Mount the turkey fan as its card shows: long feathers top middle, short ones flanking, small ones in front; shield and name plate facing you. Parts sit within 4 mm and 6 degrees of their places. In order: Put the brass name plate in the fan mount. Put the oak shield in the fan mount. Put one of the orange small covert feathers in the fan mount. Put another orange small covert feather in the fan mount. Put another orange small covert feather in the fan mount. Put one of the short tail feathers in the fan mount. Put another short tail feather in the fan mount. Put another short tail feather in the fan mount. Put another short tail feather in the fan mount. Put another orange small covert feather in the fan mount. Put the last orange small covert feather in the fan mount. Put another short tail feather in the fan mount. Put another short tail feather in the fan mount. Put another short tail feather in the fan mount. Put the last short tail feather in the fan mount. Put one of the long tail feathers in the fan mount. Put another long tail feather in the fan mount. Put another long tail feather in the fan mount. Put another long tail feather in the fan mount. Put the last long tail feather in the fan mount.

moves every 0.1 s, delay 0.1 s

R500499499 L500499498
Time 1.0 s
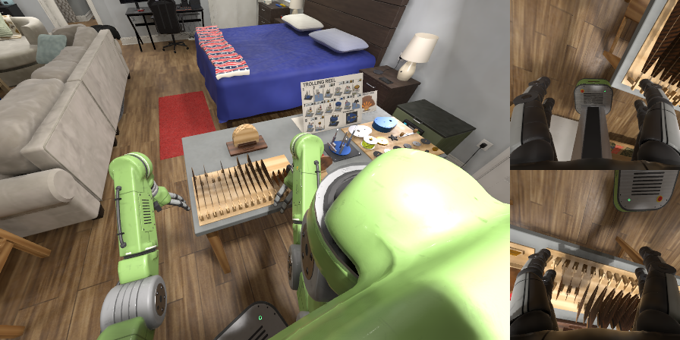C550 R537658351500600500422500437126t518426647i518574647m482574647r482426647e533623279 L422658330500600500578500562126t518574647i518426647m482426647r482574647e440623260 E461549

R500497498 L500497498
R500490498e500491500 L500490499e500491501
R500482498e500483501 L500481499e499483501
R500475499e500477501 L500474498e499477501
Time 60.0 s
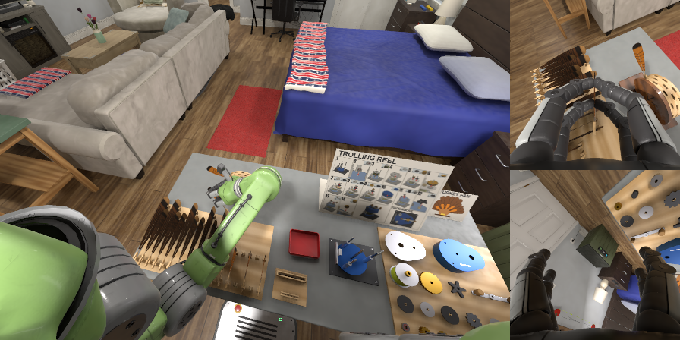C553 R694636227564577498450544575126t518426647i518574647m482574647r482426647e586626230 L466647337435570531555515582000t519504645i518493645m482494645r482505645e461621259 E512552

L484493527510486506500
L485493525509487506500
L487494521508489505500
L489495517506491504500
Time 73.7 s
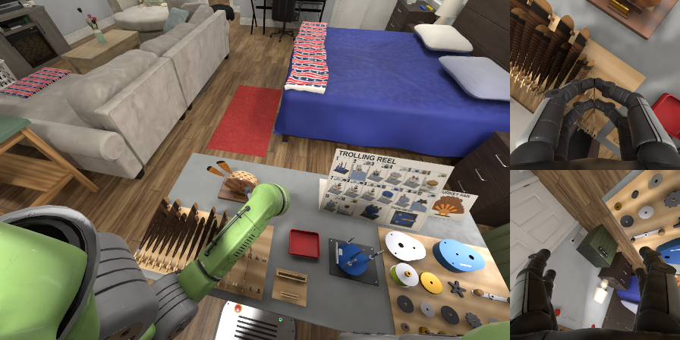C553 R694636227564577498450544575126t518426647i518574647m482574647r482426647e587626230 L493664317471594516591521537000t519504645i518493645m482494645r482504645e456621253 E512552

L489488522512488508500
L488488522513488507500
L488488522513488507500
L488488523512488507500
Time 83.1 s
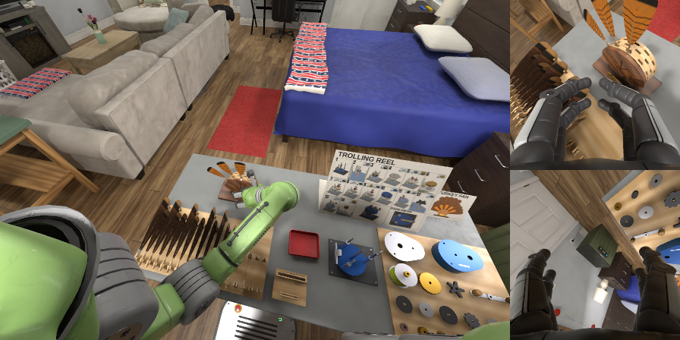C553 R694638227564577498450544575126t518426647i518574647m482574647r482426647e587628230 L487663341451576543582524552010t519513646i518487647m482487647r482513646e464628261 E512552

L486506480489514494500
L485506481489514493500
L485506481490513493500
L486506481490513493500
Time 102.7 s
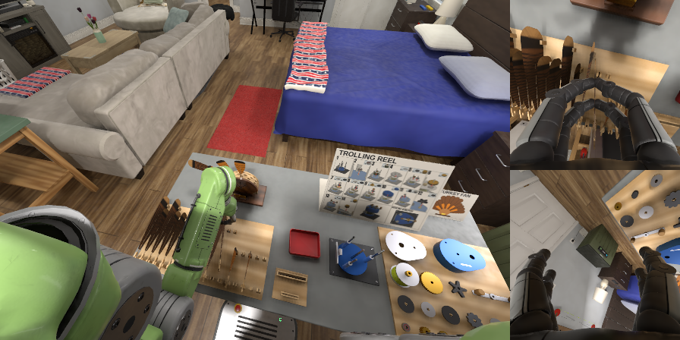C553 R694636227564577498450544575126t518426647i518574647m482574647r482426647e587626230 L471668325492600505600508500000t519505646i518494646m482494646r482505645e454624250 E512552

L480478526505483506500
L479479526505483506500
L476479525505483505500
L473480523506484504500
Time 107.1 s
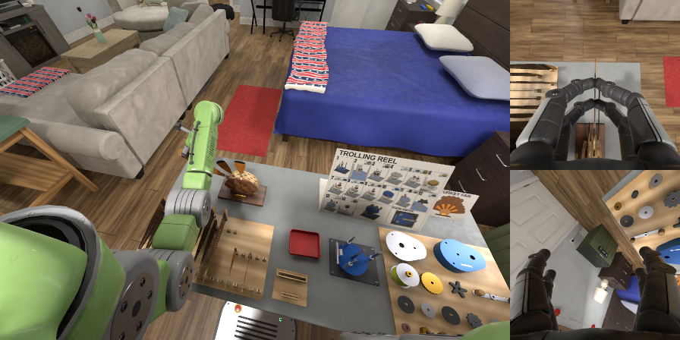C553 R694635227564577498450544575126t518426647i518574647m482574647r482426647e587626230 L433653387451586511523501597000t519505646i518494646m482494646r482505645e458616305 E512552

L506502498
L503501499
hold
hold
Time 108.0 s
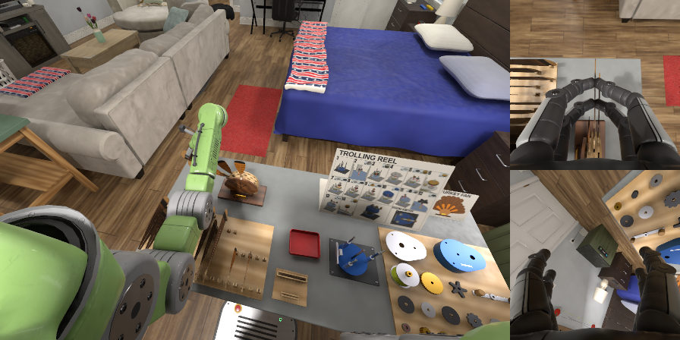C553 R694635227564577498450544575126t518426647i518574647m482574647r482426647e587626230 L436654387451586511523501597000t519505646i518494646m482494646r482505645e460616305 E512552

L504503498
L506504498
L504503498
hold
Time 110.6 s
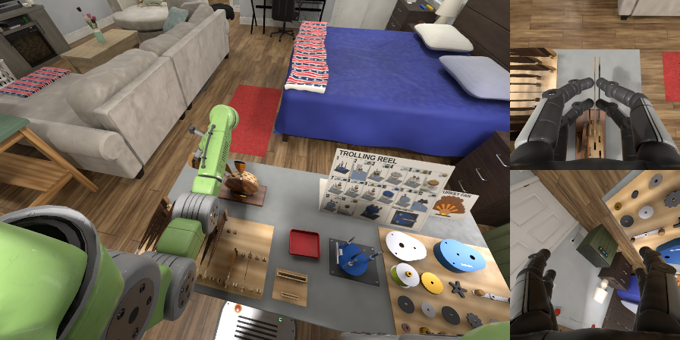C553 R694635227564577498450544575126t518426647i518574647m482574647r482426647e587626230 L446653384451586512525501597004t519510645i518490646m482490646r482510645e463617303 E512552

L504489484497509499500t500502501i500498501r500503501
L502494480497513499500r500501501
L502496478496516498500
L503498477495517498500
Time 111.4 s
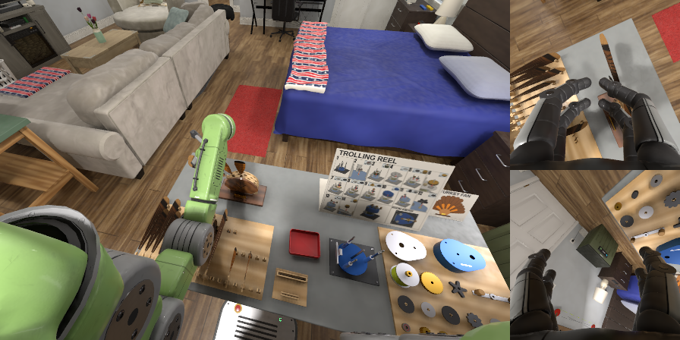C553 R694636227564577498450544575126t518426647i518574647m482574647r482426647e587626230 L451649368462590521563508578010t519513646i518487647m482486647r482513647e461620286 E512552

L509508481495518498500
L510508481495518498500
L510509481495518498500
L510509482495518498500
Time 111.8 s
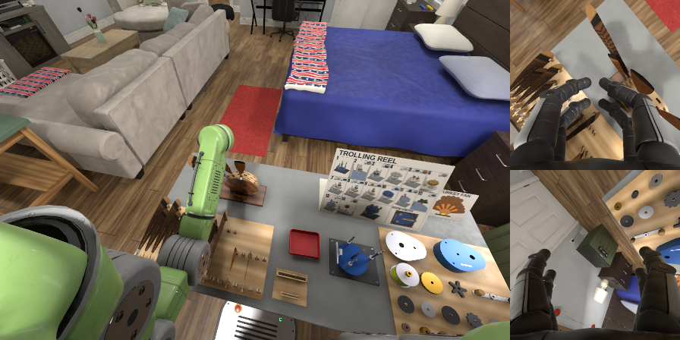C553 R694636227564577498450544575126t518426647i518574647m482574647r482426647e587626230 L456652361471593524581511557010t519513646i518487647m482486647r482513647e460622276 E512552

L510509482495518498500
L510509482495517498500
L509510482495517498500
L509510482495518498500
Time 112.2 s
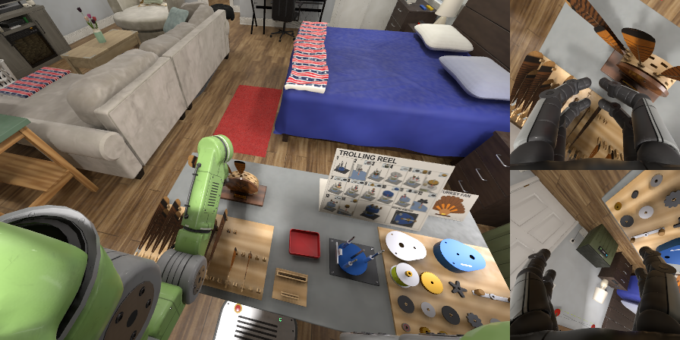C553 R694636227564577498450544575126t518426647i518574647m482574647r482426647e587626230 L461657353479595524594512533010t519513646i518487647m482486647r482513647e458624269 E512552

L509509482495518497500m500501499
L509509482495518497500
L508510482496518497500m500501500
L508510482496518498500
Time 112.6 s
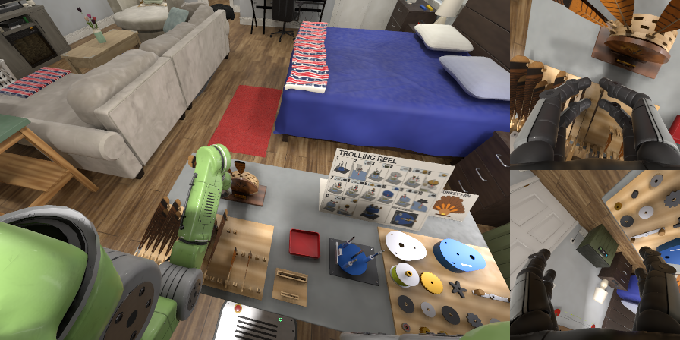C553 R694636227564577498450544575126t518426647i518574647m482574647r482426647e587626230 L466661346489597522599510506010t519513646i518487647m482487646r482513647e457625262 E512552

L508509482495518498500
L509509483495518497500
L508510483495518497500
L507510483496517497500
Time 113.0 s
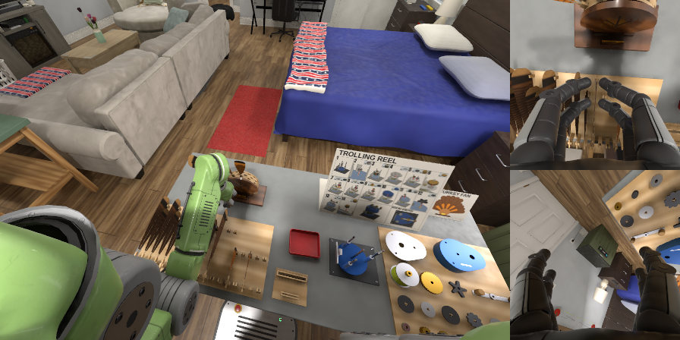C553 R694636227564577498450544575126t518426647i518574647m482574647r482426647e587626230 L470665338497598517597506479010t519513646i518487647m482487647r482513647e456625256 E512552

L507508484496516498500
L506507487496513498500
L505506489497511498500
L504505491498509499500
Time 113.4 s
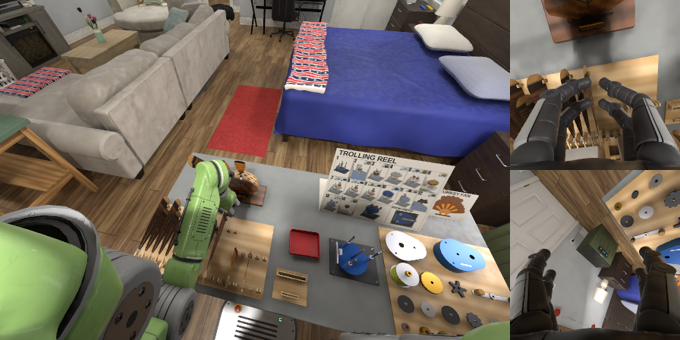C553 R694636227564577498450544575126t518426647i518574647m482574647r482426647e587626230 L474668332503599512591502458010t519513646i518487647m482487647r482513647e455625252 E512552

L503503493498507499500
L501502496
hold
hold
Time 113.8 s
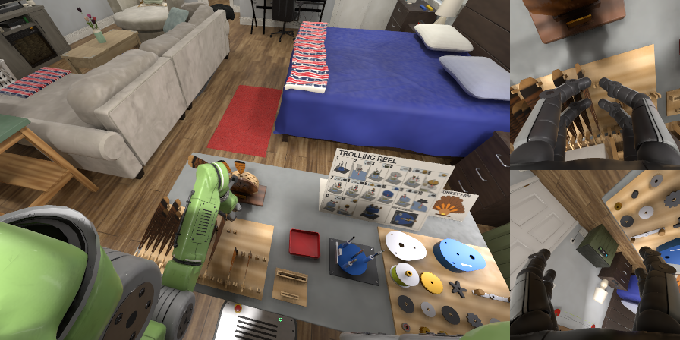C553 R694636227564577498450544575126t518426647i518574647m482574647r482426647e587626230 L475670330505599509587500450010t519513646i518487647m482487647r482513647e455625251 E512552

hold
B500499504
B500495517
B501490535
B502486551
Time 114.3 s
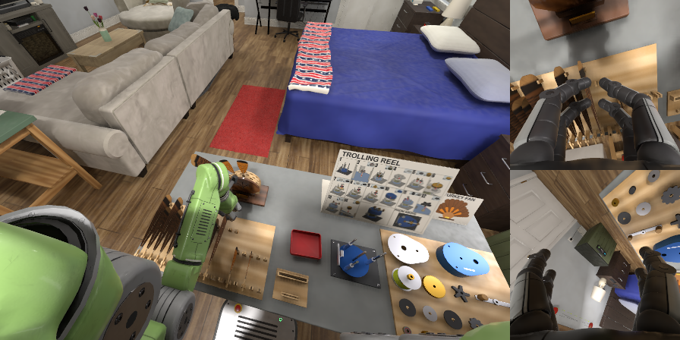C553 R694635227564576498450544575126t518426647i518574647m482574647r482426647e587626229 L476670330505599509587500450010t519513646i518487647m482487647r482513647e455625252 E512552

B502483561
B502481565
B502482562
B502485552
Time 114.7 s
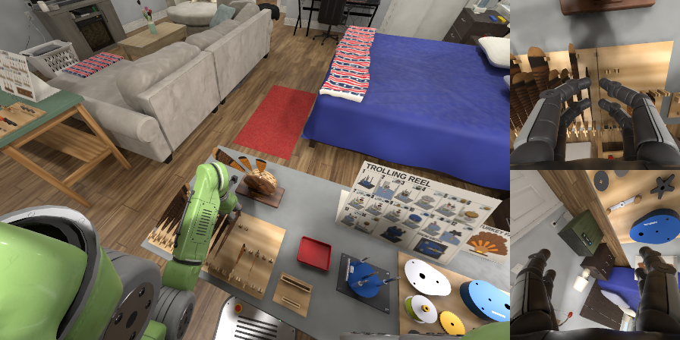C553 R694636227564577498450544575126t518426647i518574647m482574647r482426647e586626228 L475670330505599509587500450010t519513646i518487647m482487647r482513647e454625252 E512552

B501490538
B501495520
hold
hold
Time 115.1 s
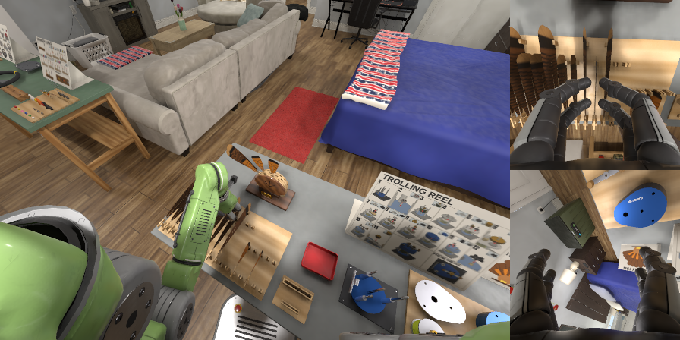C553 R694636227564577498450544575126t518426647i518574647m482574647r482426647e586626230 L475670330505599509587500451010t519513646i518487647m482487647r482513647e454625251 E512552

hold
hold
hold
hold
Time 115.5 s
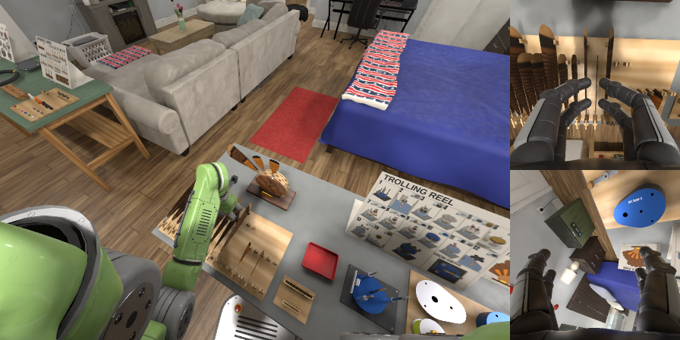C553 R694635227564577498450544575126t518426647i518574647m482574647r482426647e587626230 L476670330505599509587500450010t519513646i518487647m482487647r482513647e455625251 E512552

hold
hold
L498506498
L499512496
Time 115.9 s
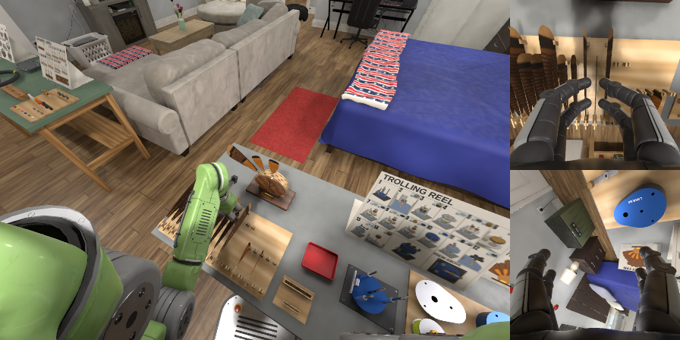C553 R694636227564577498450544575126t518426647i518574647m482574647r482426647e587626230 L475670330505599509587500450010t519513646i518487647m482487647r482513647e454625251 E512552

L500518497
L501520499t500499500i500502500m500501500r500498500
L500519500t500497499i500506498m500506498r500494498
L500515500t500499500i500502500m500501500r500498500
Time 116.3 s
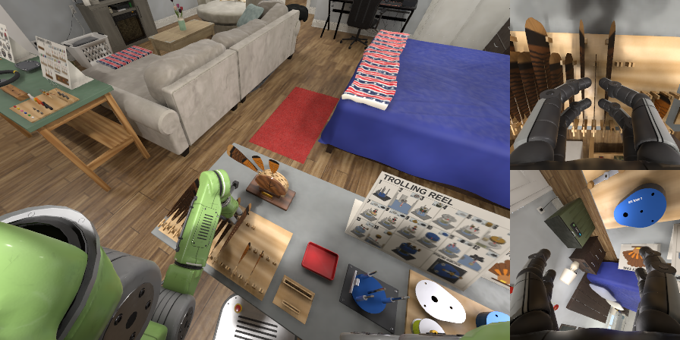C553 R694636227564577498450544575126t518426647i518574647m482574647r482426647e587626230 L476678329505599509587500450009t519512646i518488647m482488647r482513646e454627250 E512552

L499512500t500496499i500506498m500507498r500494498
L499509500t500500501i500498501m500498501r500502501
L499505500
hold
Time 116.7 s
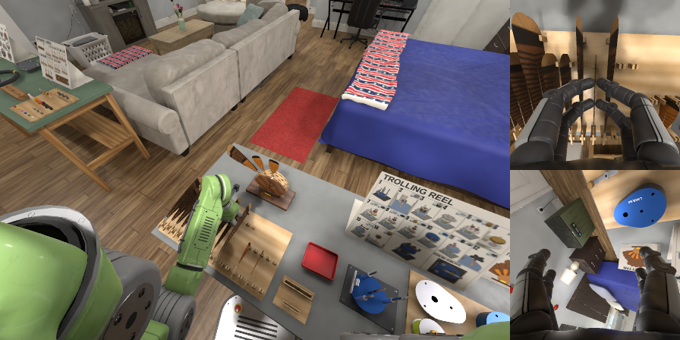C553 R694636227564577498450544575126t518426647i518574647m482574647r482426647e587626230 L476683329505599509587500451003t519510646i518491646m482491646r482509646e454629249 E512552

hold
hold
L499502500500501500500
L499505501
L499507501
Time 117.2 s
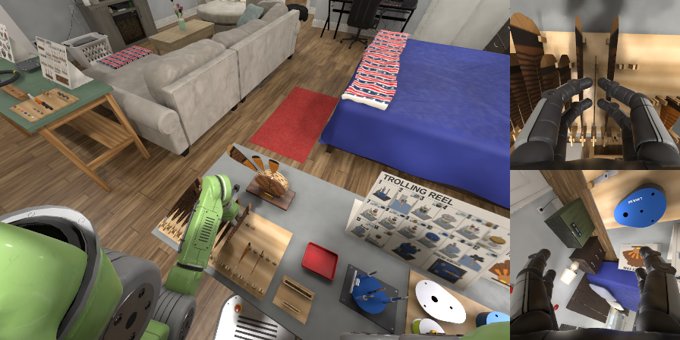C553 R694636227564577498450544575126t518426647i518574647m482574647r482426647e587626230 L476683330505599509586500450007t519511647i518489646m482489647r482511646e454630250 E512552

L499508500
L499507500
L499505500
hold
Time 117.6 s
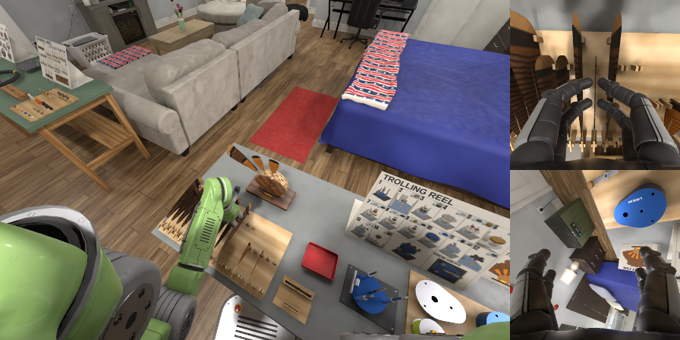C553 R694636227564577498450544575126t518426647i518574647m482574647r482426647e587626230 L476687330505599509586500450007t519511647i518489646m482489647r482511646e454631250 E512552

L499501500
Lt500497500i500503500m500503500r500498500
Lt500494500i500505500m500506500r500495500
hold
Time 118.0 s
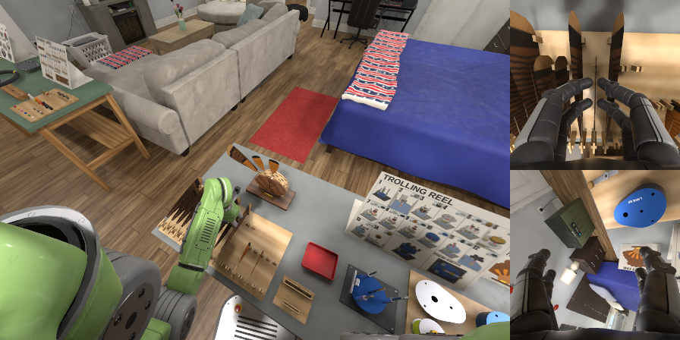C553 R694636227564577498450544575126t518426647i518574647m482574647r482426647e587626230 L476687330505599509586500450004t519510647i518490647m482490647r482511647e454631250 E512552

Lt500496500i500505500m500505500r500495500
Lt500493496i500509496m500510495r500492496
Lt500480488i500528483m500528482r500474484
Lt500469478i500541467m500542466r500460468
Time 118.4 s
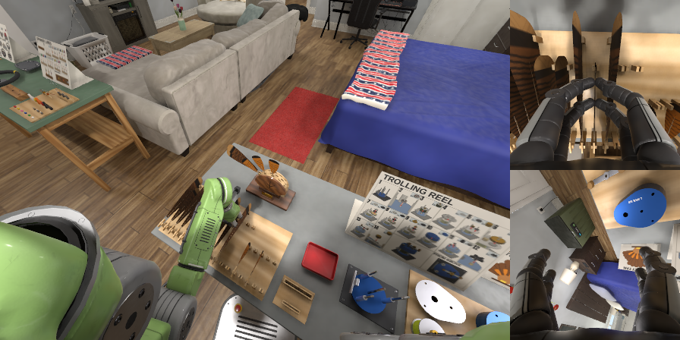C553 R694636227564577498450544575126t518426647i518574647m482574647r482426647e587626230 L476687330505599509586500450000t519506647i518493647m482493647r482507646e454631250 E512552

Lt500467476i500544463m500544462r500457464
Lr500458465
L499499499
L499492499r500459466
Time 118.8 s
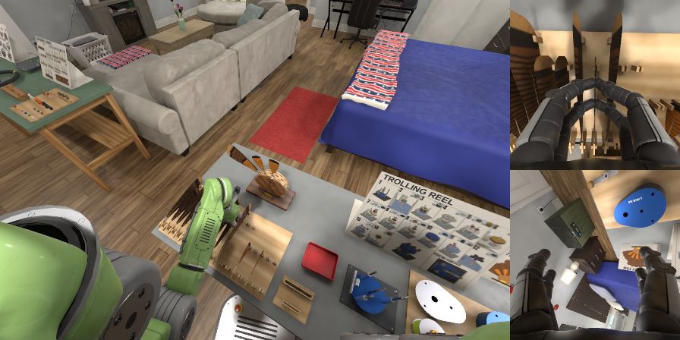C553 R694636227564577498450544575126t518426647i518574647m482574647r482426647e587626230 L476687330505599509586500450000t519505646i518494646m482494646r482505645e454631250 E512552

L499483500
L499475501500499500500
L499472502501497500500
L498470505503493500500
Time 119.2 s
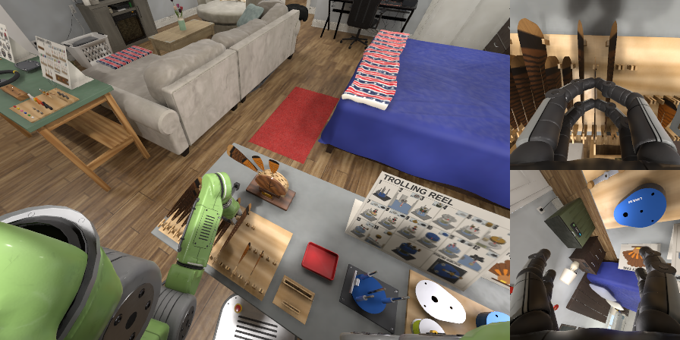C553 R694636227564577498450544575126t518426647i518574647m482574647r482426647e587626230 L476679330505599510587500450000t519505646i518494646m482495646r482506645e454629250 E512552

L496470509504490500500
L492471514505487501500
L489473519506485501500
L487475521506484501500
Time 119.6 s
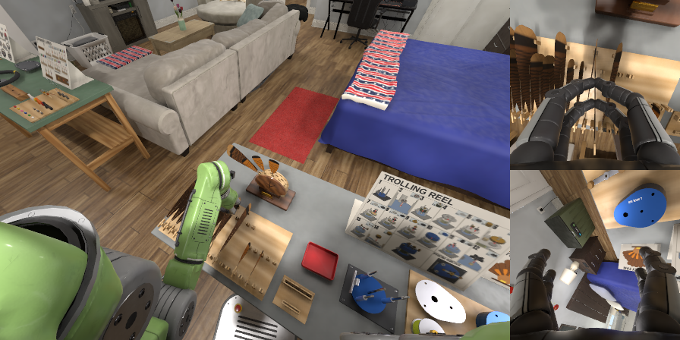C553 R694636227564577498450544575126t518426647i518574647m482574647r482426647e587626230 L474667335502598517594504465000t519505646i518494646m482495646r482506645e455626252 E512552

L486477522507483502500
L487479523507483502500
L487480523507483502500
L487481522507483502500
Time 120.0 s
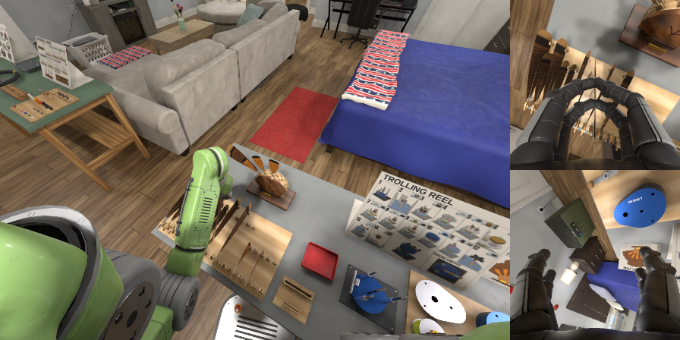C553 R694636227564577498450544575126t518426647i518574647m482574647r482426647e587626230 L469657345495596526599508490000t519505646i518494646m482495646r482506645e456625258 E512552

L487481522507483502500
L487481522507483503500
L487481522508483503500
L488481522508483502500
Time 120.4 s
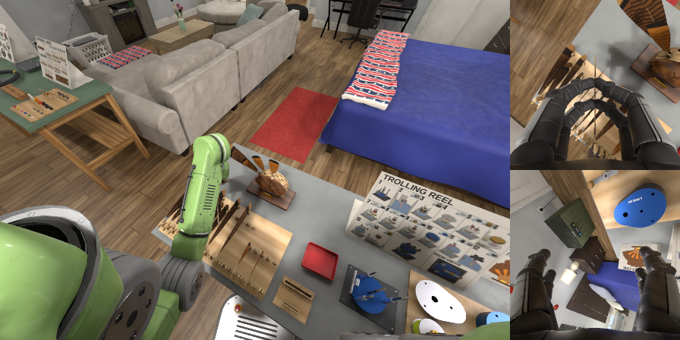C553 R694636227564577498450544575126t518426647i518574647m482574647r482426647e587626230 L463649355484593533598511516000t519505646i518494646m482495646r482506645e458623265 E512552

L488481522507484502500
L487481523507484502500
L487482523507483502500
L487482523507483502500
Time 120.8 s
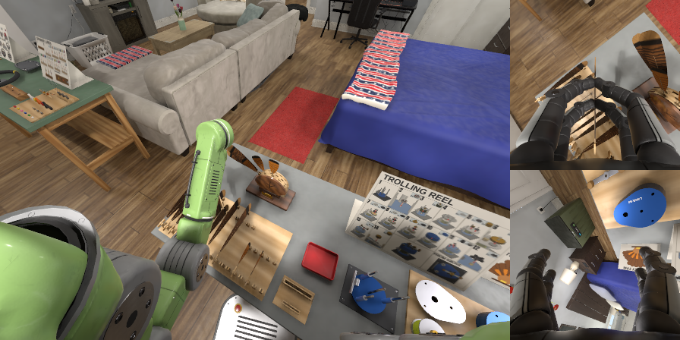C553 R694636227564577498450544575126t518426647i518574647m482574647r482426647e587626230 L458641365473589537591511541000t519505646i518494646m482495646r482506645e460621274 E512552

L487482523508483503500
L486481523508484503500
L487481523507484502500
L487481523507484502500
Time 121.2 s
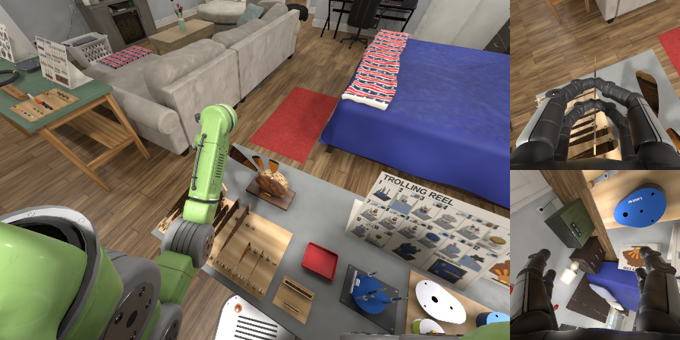C553 R694636227564577498450544575126t518426647i518574647m482574647r482426647e587626230 L453633376460584537577509563000t519505646i518494646m482495646r482506645e462617284 E512552

L487483522507484502500
L488485520507486502500
L490486517506488501500
L492489513505490501500
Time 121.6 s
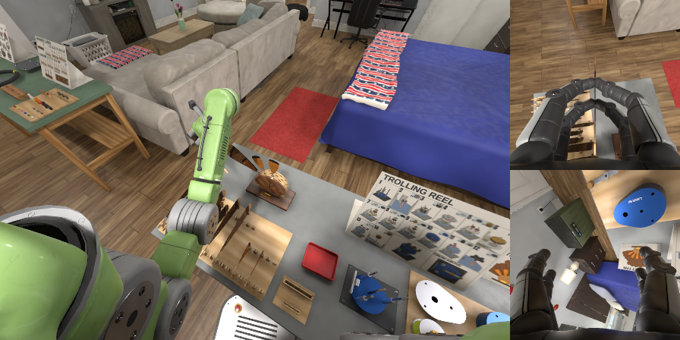C553 R694636227564577498450544575126t518426647i518574647m482574647r482426647e587626230 L448626385450579535561504579000t519505646i518494646m482495646r482506645e464612295 E512552

L493491509504492501500
L495493507503494501500
L496494506502496500500
L497497503501498500500
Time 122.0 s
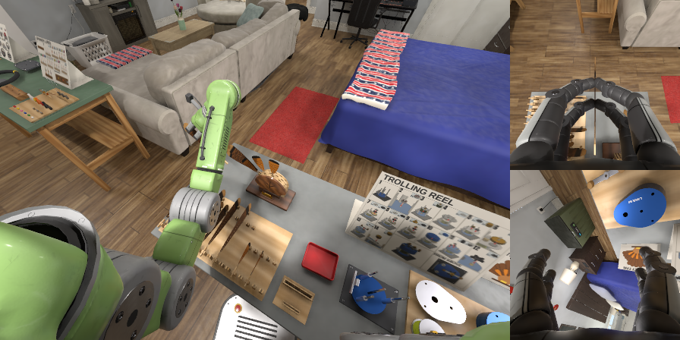C553 R694636227564577498450544575126t518426647i518574647m482574647r482426647e587626230 L445623389445577532551501586000t519505646i518494646m482495646r482506645e465609301 E512552

hold
hold
Li500544463m500543464r500459467
L500500499501500500500
L508501504
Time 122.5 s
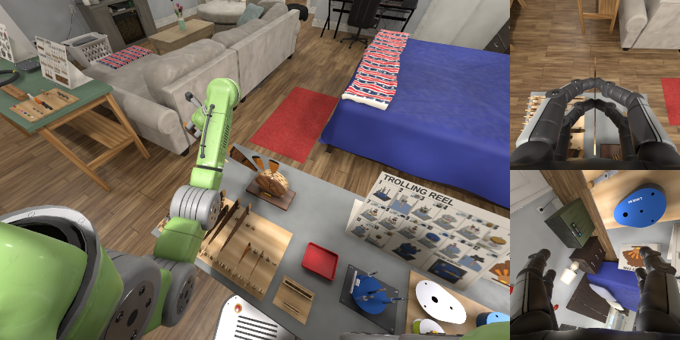C553 R694636227564577498450544575126t518426647i518574647m482574647r482426647e587626230 L445622390445577532550500586000t519505646i518494646m482495646r482506645e465608302 E512552

L517502510501500501500
L526503515502500502500
L534505519503500502500
L540507521503500502500
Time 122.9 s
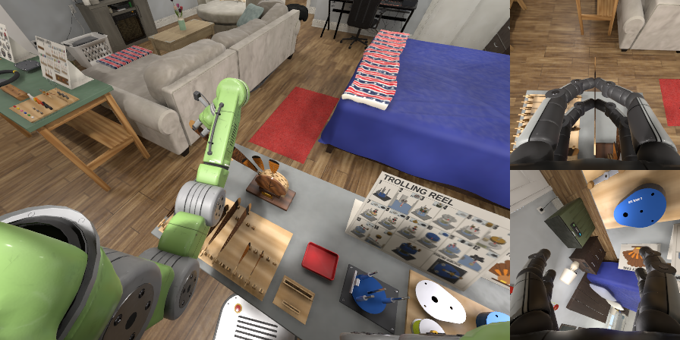C553 R694635227564577498450544575126t518426647i518574647m482574647r482426647e587626230 L452623394443575533550499587000t519505646i518494646m482495646r482506645e469607305 E512552

L542508521503500502500
L540511516503500503500
L536514511503501503500
L529518505502502503500
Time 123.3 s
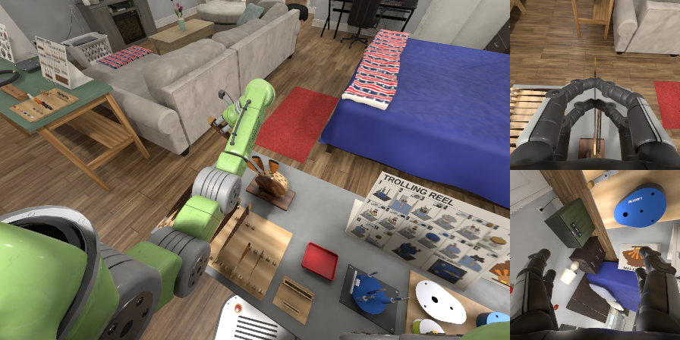C553 R694636227564577498450544575126t518426647i518574647m482574647r482426647e587626230 L469627403440572535549499587000t519505646i518494646m482495646r482506645e479602311 E512552

L522520499501502503500
L516520495501502503500
L511517493501502502500
L508515492500501502500
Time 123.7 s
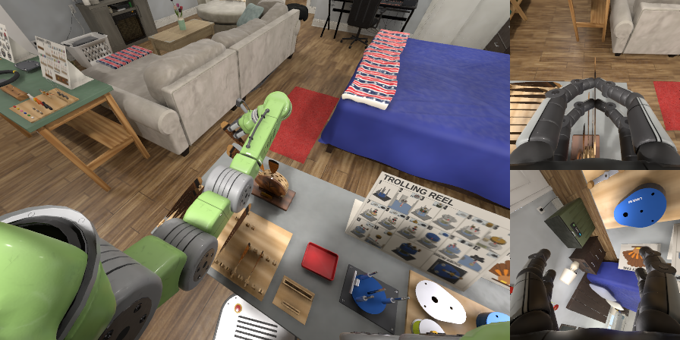C553 R694636227564577498450544575126t518426647i518574647m482574647r482426647e586626230 L480635404437568538551500586000t519505646i518494646m482495646r482506645e485603312 E512552

L507513492
L506511492
L504509493
L504506495500500500500
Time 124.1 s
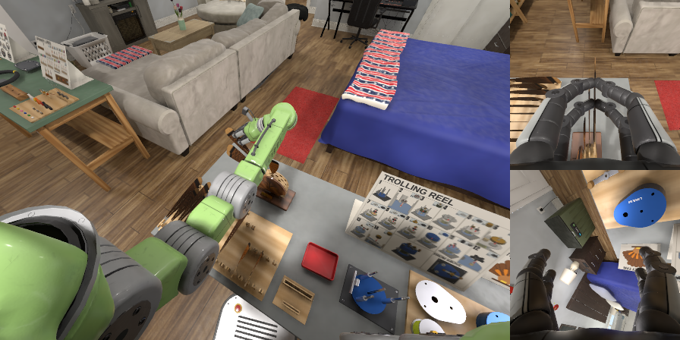C553 R694636227564577498450544575126t518426647i518574647m482574647r482426647e587626230 L484641401436566538552501586000t519505646i518494646m482495646r482506645e487606310 E512552

L504505496i500544462
L504504496
L503503497
hold
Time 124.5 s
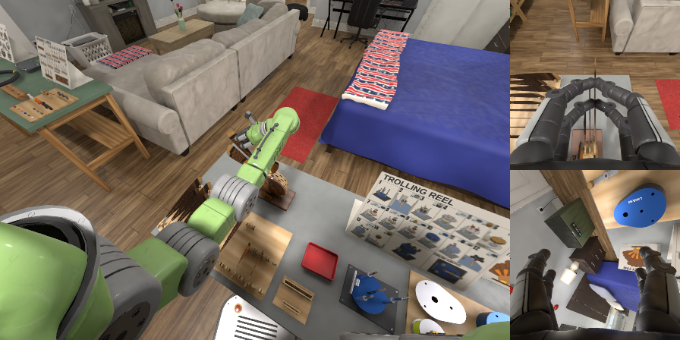C553 R694636227564577498450544575126t518426647i518574647m482574647r482426647e587626230 L486643399435566538552501586000t519505646i518494646m482495646r482506645e488607309 E512552

L499500499
hold
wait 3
L500500498
L501501497
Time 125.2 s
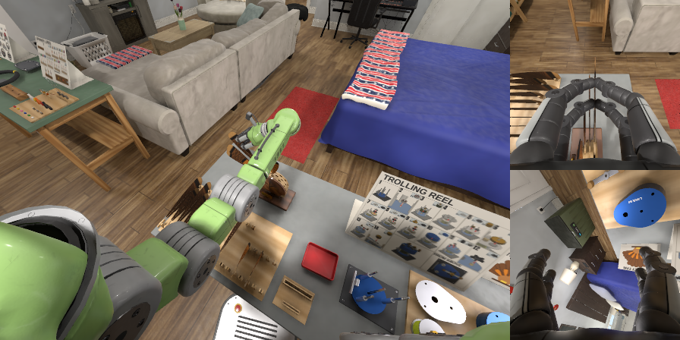C553 R694636227564577498450544575126t518426647i518574647m482574647r482426647e586626230 L486644399436566538552501586000t519505646i518494646m482495646r482506645e488607309 E512552

L501502497499500500500
L501502497
L503503497500500500500
L504505496
